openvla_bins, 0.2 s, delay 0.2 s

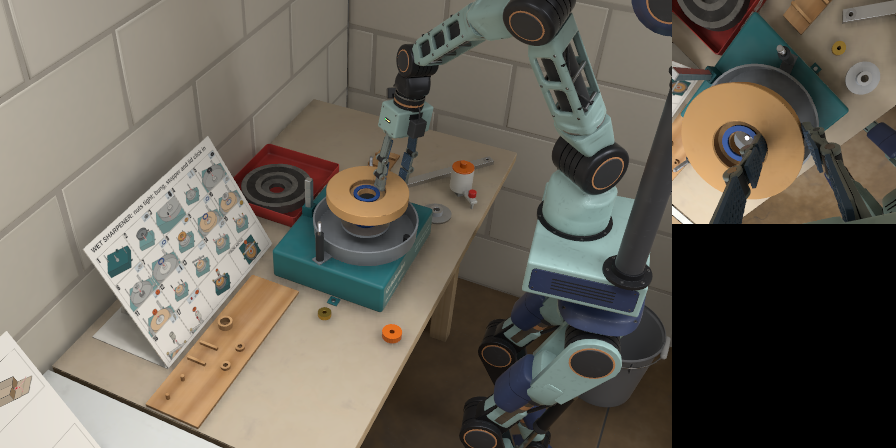R 125 -102 1746, -14 80 58, 82 -23 52, 52. Base. Camera 2032, 1 -76 -64

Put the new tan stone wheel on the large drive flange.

128 136 135 128 128 128 79 128 128 128
